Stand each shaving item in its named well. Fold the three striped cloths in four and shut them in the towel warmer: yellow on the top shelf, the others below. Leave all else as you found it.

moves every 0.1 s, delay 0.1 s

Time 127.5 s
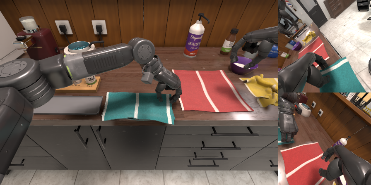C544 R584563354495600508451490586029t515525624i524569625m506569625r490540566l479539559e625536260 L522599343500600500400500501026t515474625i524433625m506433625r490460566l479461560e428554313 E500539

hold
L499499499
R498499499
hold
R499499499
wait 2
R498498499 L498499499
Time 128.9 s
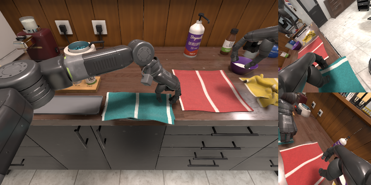C544 R584563354495600508451490586029t515525624i524569625m506569625r490540566l479539559e625536260 L522600343500600500400500501026t515474625i524433625m506433625r490460566l479461560e427555313 E500539

hold
hold
L499500499
L499501499
L499502499
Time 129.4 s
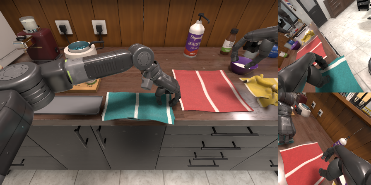C544 R584563354495600508451490586029t515525624i524569625m506569625r490540566l479539559e625536260 L522602342500600500400500501026t515474625i524433625m506433625r490460566l479461560e427556313 E500539

L499502499
L499502499
L499502499
L499502499i500499500m500499500
L499502499
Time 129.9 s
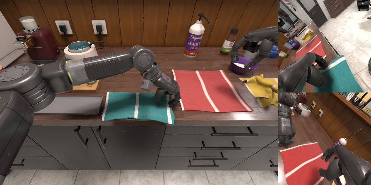C544 R584563355495600508451490586029t515525624i524569625m506569625r490540566l479539559e625536260 L522603342500600500400500501026t515474624i524433625m506433625r490460566l479461560e427557313 E500539

hold
L499502499
Lm500499501
hold
Lt500499500i501499501
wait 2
L499502499499501500500i500498501
Li500498500
L499502499500500500500m500498501
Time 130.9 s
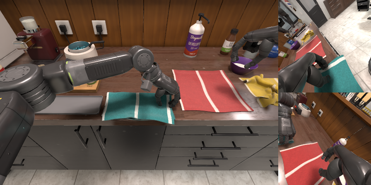C544 R584563355495600508451490586029t515525624i524569625m506569625r490540566l479539559e625536260 L522604342500600500400500501025t515474624i524433626m506433625r490460566l479461560e427557313 E500539

Lt500494500i500506500m500504501
Li500505500m500505500
Li500506500m500506500
Lt500494500i500506500m500506500
L498503499i500506500m500505500
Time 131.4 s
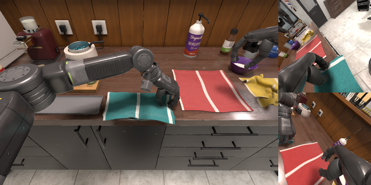C544 R584563355495600508451490586029t515525624i524569625m506569625r490540566l479539559e625536260 L522604342500600500400500501016t515469625i524439626m506438625r490460566l479461560e427557313 E500539

Lt500494500i500506500m500506500
Lt500493499i500507499m500506499
Li500507499m500506499
L499503499t500497499i500507499m500506500
L499502499i499503499m499506500
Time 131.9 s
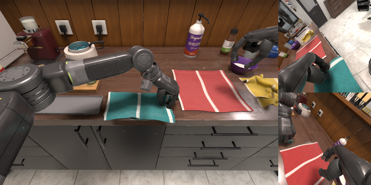C544 R584563355495600508451490586029t515525624i524569625m506569625r490540566l479539559e625536260 L522603342500600500400500501006t514466625i525446626m507445626r490460566l479461560e427557313 E500539

Li499501499m499507499
Lt501489497i498505498m499504497
Lt503479493i497511496m499508495r500500497l500500498
Lt504469487i496515494m499512492
Lt504468486i496515493m499514492r500500497l501500497
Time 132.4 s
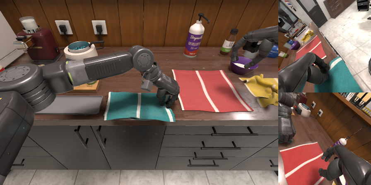C544 R584563355495600508451490586029t515525624i524569625m506569625r490540566l479539559e625536260 L522603342500600500400500501003t514466625i524448625m506447625r490460565l479461559e427557313 E500539

Lr500500497
Lr500500497l501499497
Lr500500497
Lr500500497l500500498
L498503499l500500498
Lr500499497l500500498
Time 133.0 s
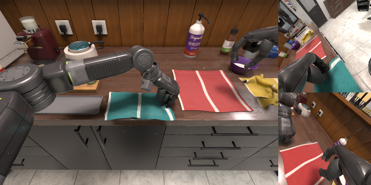C544 R584563355495600508451490586029t515525624i524569625m506569625r490540566l479539559e625536260 L522603342500600500400500501001t513465624i522449625m503449625r490460559l479460554e427557313 E500539

Ll500499498
hold
Lr499499499l500499499
Ll500499499
Lr499499499
Lr500498499
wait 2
L498499500
L497495499
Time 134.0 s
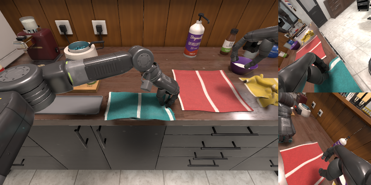C544 R584563355495600508451490586029t515525624i524569625m506569625r490540566l479539559e625536260 L522603342500600500400500501001t513465624i522449625m503449625r490457556l478458551e427557313 E500539

L495488499
L493482499
L491480499500501499500
L488482499500501498500
L486484499500500498500
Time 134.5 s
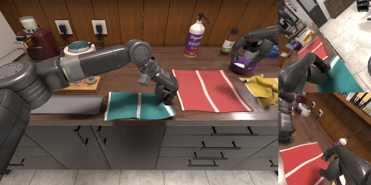C544 R584563354495600508451490586029t515525624i524569625m506569625r490540566l479539559e625536260 L520598342500600500400500502001t513465624i522449625m503449625r490457556l478458551e425555313 E500539

L485484499500500498500
L487486499500500498500
L489487500500500498500
L492491499
L494494499499500499500t505470487
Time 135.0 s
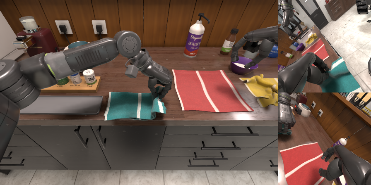C544 R584563354495600508451490586029t515525624i524569625m506569625r490540566l479539559e625536260 L514591342504600500400504502001t513465624i522449625m503449625r490457556l478458551e419553311 E500539

hold
L498498499
hold
hold
hold
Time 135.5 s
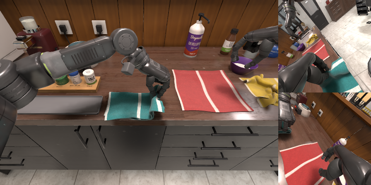C544 R584563354495600508451490586029t515525624i524569625m506569625r490540566l479539559e625536260 L513589342505600499400505502001t513465624i522448625m503449625r490457556l478458551e417553311 E500539

hold
L497498500501500498500
L494496500501500495500
L490495499500500492500
L488494499500500491500e481508494
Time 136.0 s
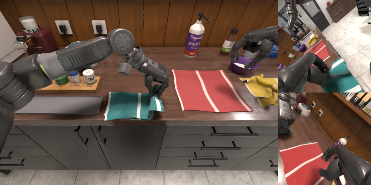C544 R584563354495600508451490586029t515525624i524569625m506569625r490540566l479539559e625536260 L511588342509600500400509502001t513464624i522448625m503449625r490457556l478458551e415554310 E500539

L487493499500500489500
L486492499500500488500
L485492499500500487500
L485492500500500487500
L485492499500500487500
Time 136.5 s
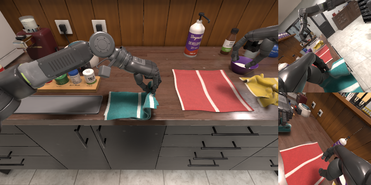C544 R584562354495600508451490586029t515525624i524569625m506569625r490540566l479539559e626536260 L506585342529596500404529502000t514464624i522448625m503449625r490457556l478458551e405560306 E500539

L485493500500500488500
L484494499499500488500
L483495500499500487500
L481498500500500487500
L478501500500500487500e484520484
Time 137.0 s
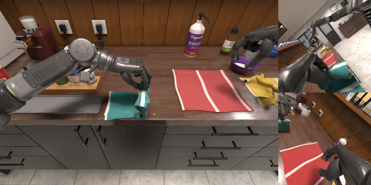C544 R584563354495600508451490586029t515525624i524569625m506569625r490540566l479539559e626536260 L499582342549587500413549501000t514463624i522448626m503449625r490457556l478458551e396570300 E500539

L476503499500500487500
L476503500500500487500
L477504500499501488500
L476504500499501488500
L475507500500500488500
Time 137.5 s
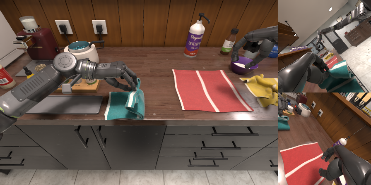C544 R584563354495600508451490586029t515525624i524569625m506569625r490540566l479539559e626536260 L488583343567574500426567501000t515463624i522447626m503449625r490457556l478458551e389581292 E500539

L473510500500500488500
L471516500500500490500i497516493
L472519500500501492500
L476519500500501494500
L480516500499500496500e501515489
